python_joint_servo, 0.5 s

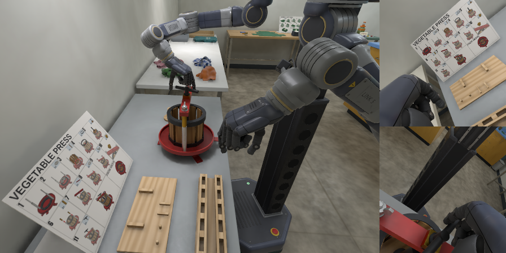R joints 26 81 -92 73 115 -102 -113, 414 -108 315, 0 -1 -100, -96 29 0, 61, tips 15 -5 124, 16 99 126, 6 43 74, -10 40 66, -21 39 59. L joints 105 55 -71 117 73 -84 -14, 364 381 363, 0 -1 -100, -97 26 0, 30, tips 15 -16 124, 15 -78 125, 6 -44 74, -10 -40 66, -21 -39 59. Torso joints 711. Base. Camera 547 718 666, -17 -82 -55, -98 19 1
right.servo_j([0.461, 1.406, -1.601, 1.279, 2.001, -1.774, -1.977])
right.gripper.move(0.061)
right.move_thumb(0.015, -0.005, 0.124)
right.move_index(0.016, 0.099, 0.126)
right.move_middle(0.006, 0.043, 0.074)
right.move_ring(-0.010, 0.040, 0.066)
right.move_little(-0.021, 0.039, 0.059)
left.servo_j([1.831, 0.959, -1.246, 2.047, 1.273, -1.461, -0.237])
left.gripper.move(0.030)
left.move_thumb(0.015, -0.016, 0.124)
left.move_index(0.015, -0.078, 0.125)
left.move_middle(0.006, -0.044, 0.074)
left.move_ring(-0.010, -0.040, 0.066)
left.move_little(-0.021, -0.039, 0.059)
torso.move(0.711)
base.move(0.000, 0.000, 0.000)

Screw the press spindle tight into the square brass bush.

right.servo_j([0.649, 1.360, -1.591, 1.482, 2.004, -1.537, -1.587])
right.gripper.move(0.033)
right.move_thumb(0.016, 0.015, 0.126)
right.move_index(0.016, 0.079, 0.127)
right.move_middle(0.006, 0.044, 0.069)
right.move_ring(-0.010, 0.040, 0.061)
right.move_little(-0.020, 0.040, 0.056)
left.servo_j([1.832, 0.957, -1.247, 2.047, 1.272, -1.460, -0.238])
left.move_index(0.014, -0.078, 0.125)
left.move_middle(0.006, -0.043, 0.074)
left.move_little(-0.021, -0.039, 0.060)
